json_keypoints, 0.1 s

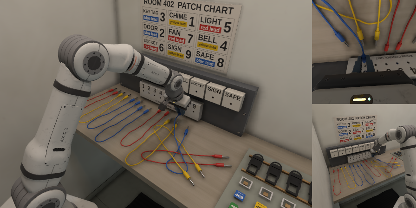R 615 -295 65, 41 -16 -90, 37 93 0, 13. Camera -184 -403 608, 81 23 -53, 29 -96 2
{"arm": {"points": [565.6, -275.2, 172.8, 608.6, -309.8, 65.0, 620.7, -279.5, 65.1]}}

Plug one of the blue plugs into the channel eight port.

{"arm": {"points": [568.7, -276.9, 172.5, 614.0, -305.6, 64.7, 621.4, -287.1, 64.7]}}
